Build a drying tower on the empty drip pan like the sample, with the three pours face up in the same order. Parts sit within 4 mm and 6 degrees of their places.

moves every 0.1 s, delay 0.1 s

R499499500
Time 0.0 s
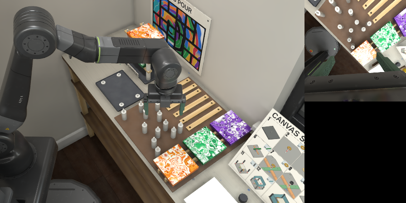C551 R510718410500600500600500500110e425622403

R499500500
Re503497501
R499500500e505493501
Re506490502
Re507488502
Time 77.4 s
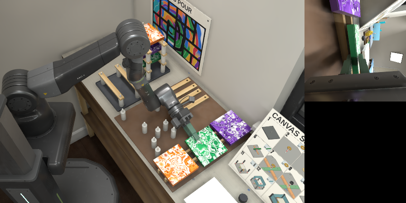C551 R546767413555534424520406472016e483663446

R499500500500500500497
R499500500500500500497
R499500500501500500497
R499500500501500500497
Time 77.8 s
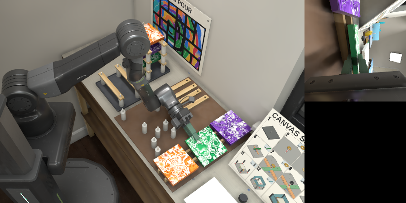C551 R546767413555533424519406473015e483663446

R499500500501500501497
R499500500500500501497
hold
R499500500501500500497
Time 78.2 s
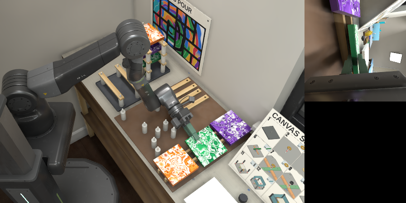C551 R546767413555533423519406473014e483663446

hold
hold
R499486500501500501497
R499471500
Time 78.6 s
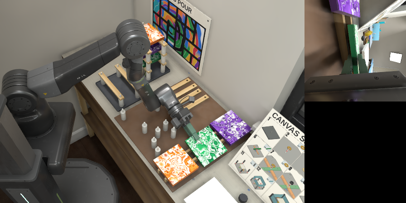C551 R546765413555534424520406473013e482661446

R498468500500500500497
R499476500
R500487500
hold
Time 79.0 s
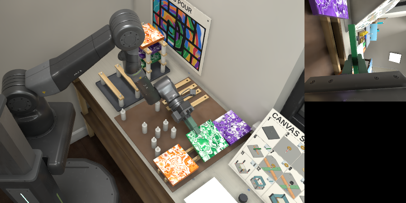C551 R545755413555534424520406472012e478652445

hold
R487492511496500496500
R474485522492500493500
R466482530489500492500
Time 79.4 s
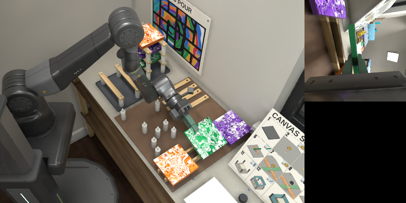C551 R540752418557527422515404478012e476652450

R462482533489500492500
R460484535490500493500
R459485535491501494500
R458488536493501495500
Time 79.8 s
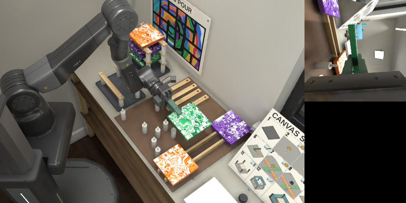C551 R523745433559509419505400493012e469652467

R458490537495500496500
R458493536496500497500
R458495536
R457496537499501499500
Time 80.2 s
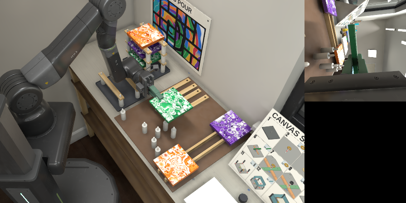C551 R505742449559501419501400499012e456652486

R457497536
R458498536
R458498536500500500500
R457498537
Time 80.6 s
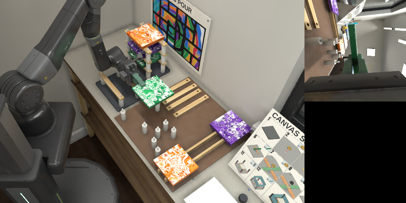C551 R486740465559501419500400499012e437652501

R457498536
R458498536
R458498536
R458499536
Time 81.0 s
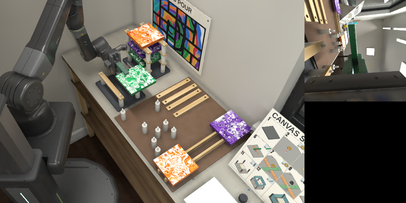C551 R468740482559501420500400499012e417652511

R459502535
R465513530
R474524522
R486526512
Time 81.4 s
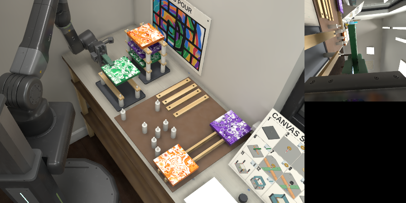C551 R453745495559500419500400499012e402658518

R494522504
R498513500
hold
hold
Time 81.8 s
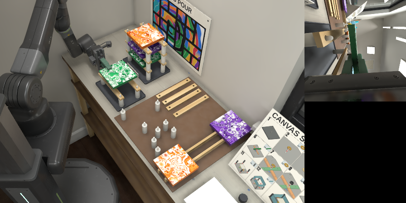C551 R451751497559501419500400499012e401664521

R500499499
R500501499
R500510499
R500519498500501500500
R500519498
